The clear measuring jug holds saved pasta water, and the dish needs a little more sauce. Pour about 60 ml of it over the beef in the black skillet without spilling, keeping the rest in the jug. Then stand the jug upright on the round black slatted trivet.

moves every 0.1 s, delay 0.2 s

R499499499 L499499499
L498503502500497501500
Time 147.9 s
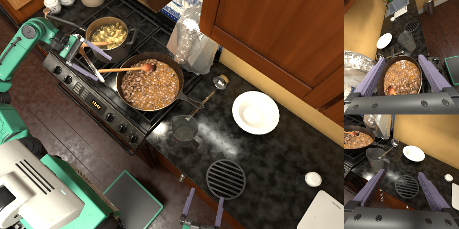C568 R529691260533551580594487470080e487721181 L439683368579552466443540428080e347677335

L497510507499493502494
L494519514498487504500
L490527521497481506491
L485533526496477508500
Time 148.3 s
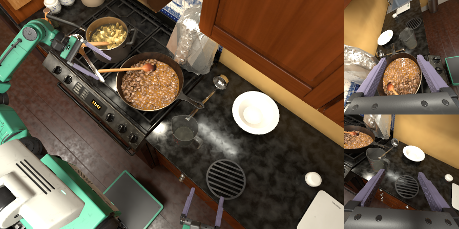C568 R529691260533551580594487470080e487721181 L438688372580554474450536422074e345676333

L481536528495476509487
R500500499 L477536528496475508500
L473536527496475508486
L469536525496474509500
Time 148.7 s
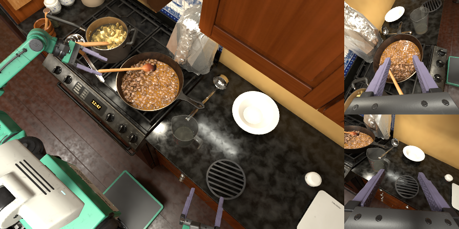C568 R529691260533551580594487470080e487721181 L431703384578563498477526406052e340673326

L466536523496474509496
L467535520496477508500
L469534516497480507500
L476529510498485506500
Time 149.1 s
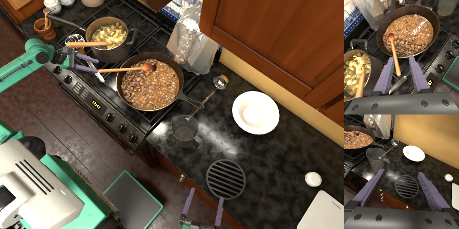C568 R529691260533551580594487470080e487721181 L417719395566572520510518402034e337669321

L485522505499491504500
L493513502499496502500
L497505500
hold
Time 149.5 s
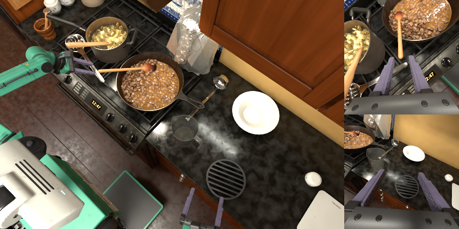C568 R529691260533551580594487470080e487721181 L410729398558577527523517404034e337667320

hold
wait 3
L500498498
hold
hold
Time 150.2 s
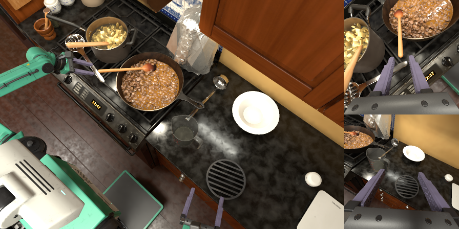C568 R529691260533551580594487470080e487721181 L410729398558577527523517404034e337667320

L500500499
L503504501
L507508504
L513514506500502500500
L516519508
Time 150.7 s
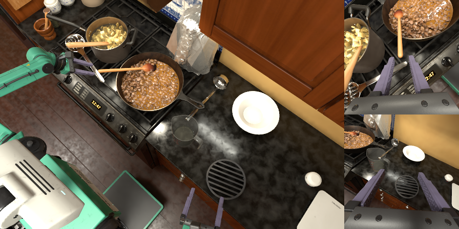C568 R529691260533551580594487470080e487721181 L411730398558577527523517404034e337668321

L518522509500502500500
L518522509
L517520507
L514517506501499500500
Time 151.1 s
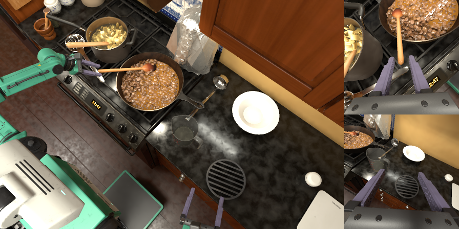C568 R529691260533551580594487470080e487721181 L418739402559577525520516403034e342675329

L510512504
L506508501
L502503500
L500500500
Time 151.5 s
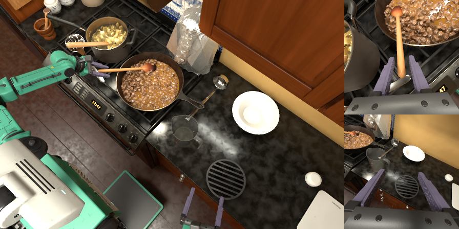C568 R529691260533551580594487470080e487721181 L424746405559577526521517404034e345679333

hold
L499499499500500500466
hold
hold
L500499499
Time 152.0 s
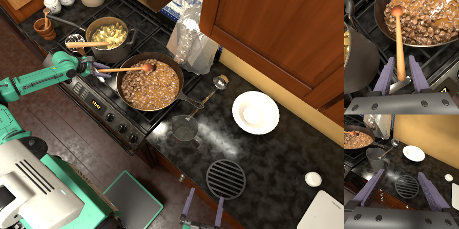C568 R529691260533551580594487470080e487721181 L424747405558577526521517404034e345679333

hold
hold
hold
hold
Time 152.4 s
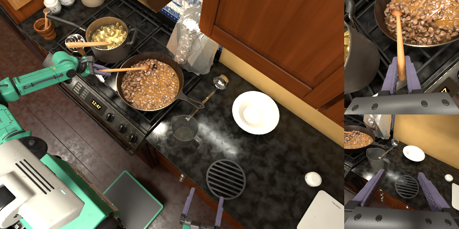C568 R529691260533551580594487470080e487721181 L424747405559577526521517404016e345679333

hold
hold
hold
hold
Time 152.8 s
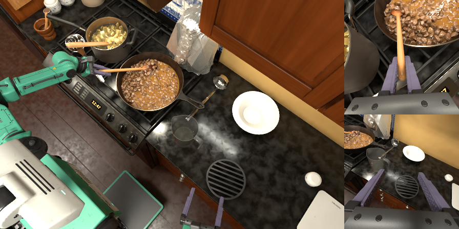C568 R529691260533551580594487470080e487721181 L425747405559577526521517404015e345679333

hold
L499499499501500499500
L499500499501500498500
L499500499501500498500
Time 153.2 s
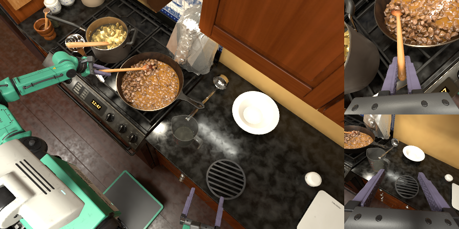C568 R529691260533551580594487470080e487721181 L425747405559577526521517404015e345679333

L500500499500500497500
L500500499501500497500
L500500499501500497500
L500500499501500497500
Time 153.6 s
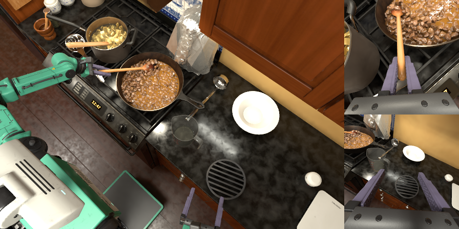C568 R529691260533551580594487470080e487721181 L424747405562574527522517404015e345679332

L500500499501500497500
L499500499501500497500
L499500499501500497500
L500500499501500497500
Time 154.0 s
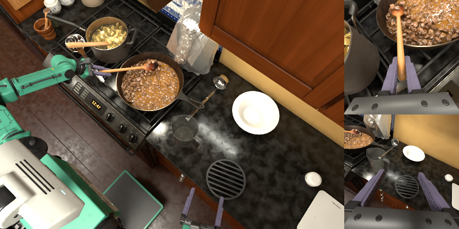C568 R529691260533551580594487470080e487721181 L425748405565570528522518404015e344678332

hold
hold
hold
hold
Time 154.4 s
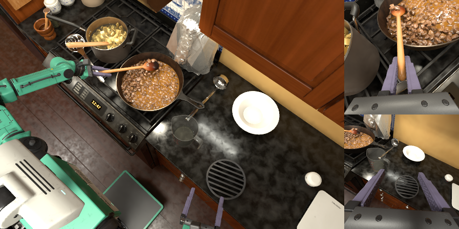C568 R529691260533551580594487470080e487721181 L425748405568568529523518404015e344678332

hold
hold
hold
hold
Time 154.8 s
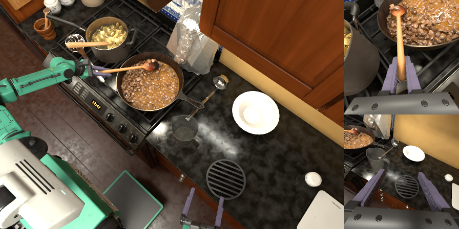C568 R529691260533551580594487470080e487721181 L425748405567568529523518404015e344678332

hold
L499499499500500499500
hold
L499499499
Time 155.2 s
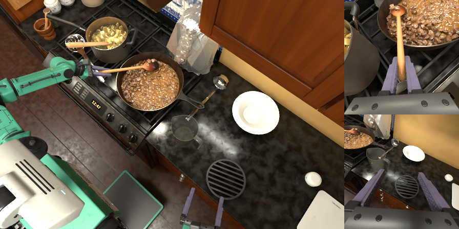C568 R529691260533551580594487470080e487721181 L425748405568568529523518404015e344678332

hold
L500499499500500500511
hold
hold
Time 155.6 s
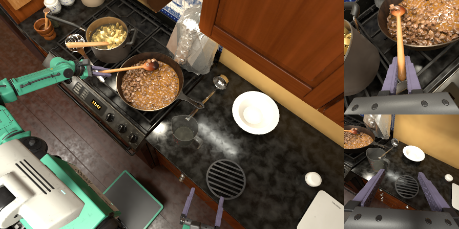C568 R529691260533551580594487470080e487721181 L425748405568567529523517404015e344678332

hold
hold
hold
hold
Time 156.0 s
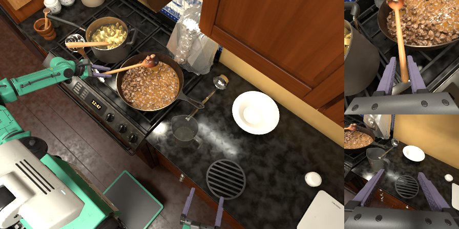C568 R529691260533551580594487470080e487721181 L425748405568567529523517404026e344679332

hold
hold
hold
hold
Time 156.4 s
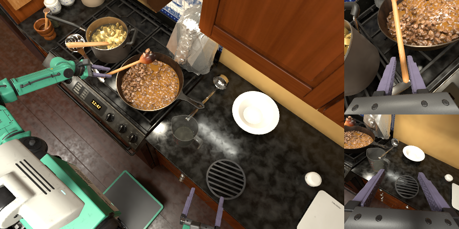C568 R529691260533551580594487470080e487721181 L425748405568567529523517404026e344679332

hold
hold
hold
hold
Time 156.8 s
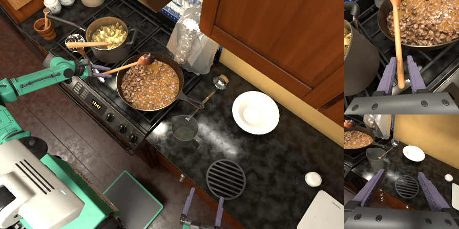C568 R529691260533551580594487470080e487721181 L425748405568567529523517404026e344679332

hold
hold
hold
hold
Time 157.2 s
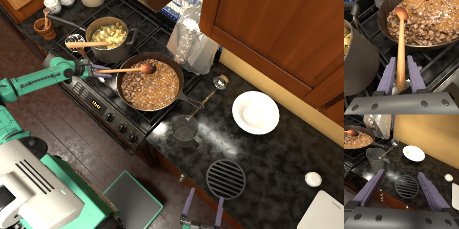C568 R529691260533551580594487470080e487721181 L425748405568567529523517404026e344679332

hold
hold
hold
hold
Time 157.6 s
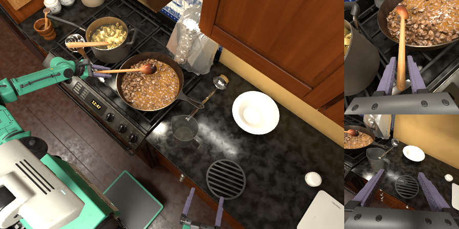C568 R529691260533551580594487470080e487721181 L425748405568567529523517404026e344679332

hold
hold
hold
hold
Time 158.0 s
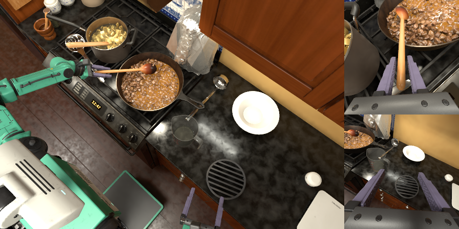C568 R529691260533551580594487470080e487721181 L425748405568567529523517404026e344679332

hold
hold
hold
hold
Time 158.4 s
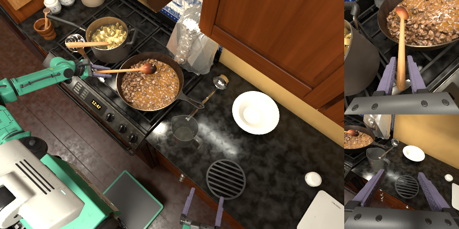C568 R529691260533551580594487470080e487721181 L425748405568567529523517404026e344679332

hold
hold
hold
hold
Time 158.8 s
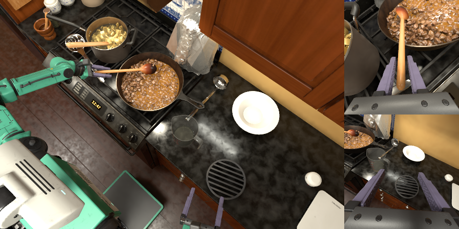C568 R529691260533551580594487470080e487721181 L425748405568567529523517404026e344679332

hold
hold
hold
hold
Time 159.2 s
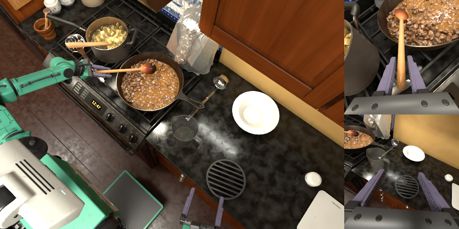C568 R529691260533551580594487470080e487721181 L425748405568567529523517404026e344679332

hold
hold
hold
hold
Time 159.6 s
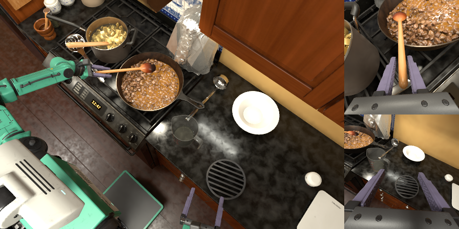C568 R529691260533551580594487470080e487721181 L425748405568567529523517404026e344679332

hold
hold
hold
hold
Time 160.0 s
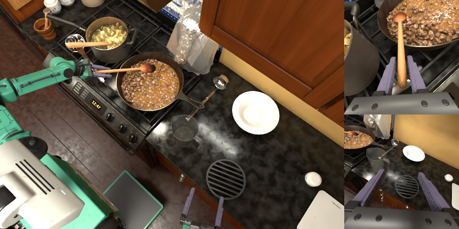C568 R529691260533551580594487470080e487721181 L425748405568567529523517404026e344679332

hold
hold
hold
hold
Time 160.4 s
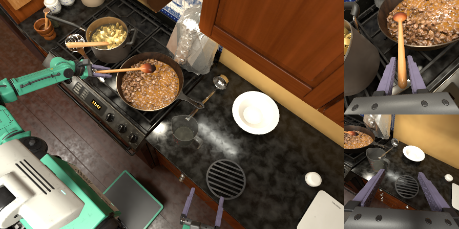C568 R529691260533551580594487470080e487721181 L425748405568567529523517404026e344679332

hold
hold
hold
hold
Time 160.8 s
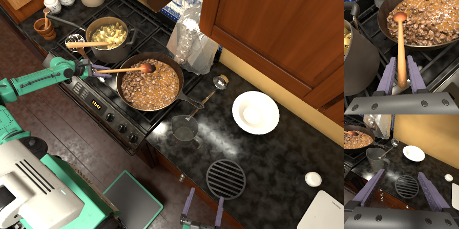C568 R529691260533551580594487470080e487721181 L425748405568567529523517404026e344679332

hold
hold
hold
hold
